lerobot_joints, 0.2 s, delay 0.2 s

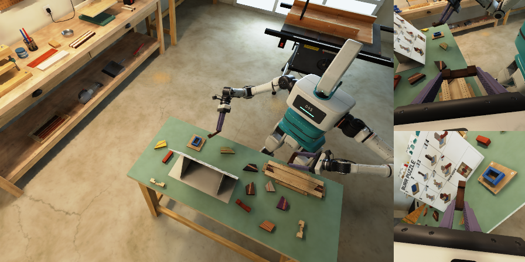R joints 19 42 7 105 -109 77 44, 563 -313 158, 64 48 -60, -24 -62 -75, 23. L joints 86 90 -97 136 -58 37 -51, 346 144 169, 22 -80 -56, -96 -26 0, 95. Torso joints 388. Base. Camera 1267 309 1349, -38 -47 -80, -80 60 3
{"right_j1.pos": 19.3, "right_j2.pos": 42.2, "right_j3.pos": 6.8, "right_j4.pos": 104.9, "right_j5.pos": -109.0, "right_j6.pos": 77.1, "right_j7.pos": 43.8, "right_grip.pos": 18, "left_j1.pos": 86.1, "left_j2.pos": 89.8, "left_j3.pos": -97.5, "left_j4.pos": 135.7, "left_j5.pos": -57.6, "left_j6.pos": 37.0, "left_j7.pos": -51.3, "left_grip.pos": 74, "t1.pos": 388.2, "forward.pos": 0.0, "left.pos": 0.0, "turn_left.pos": 0.0}

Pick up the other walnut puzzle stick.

{"right_j1.pos": 24.1, "right_j2.pos": 40.6, "right_j3.pos": 5.5, "right_j4.pos": 99.8, "right_j5.pos": -112.1, "right_j6.pos": 78.4, "right_j7.pos": 58.6, "right_grip.pos": 10, "left_j1.pos": 86.1, "left_j2.pos": 89.8, "left_j3.pos": -97.5, "left_j4.pos": 135.7, "left_j5.pos": -57.5, "left_j6.pos": 37.0, "left_j7.pos": -51.4, "left_grip.pos": 66, "t1.pos": 388.2, "forward.pos": 0.0, "left.pos": 0.0, "turn_left.pos": 0.0}
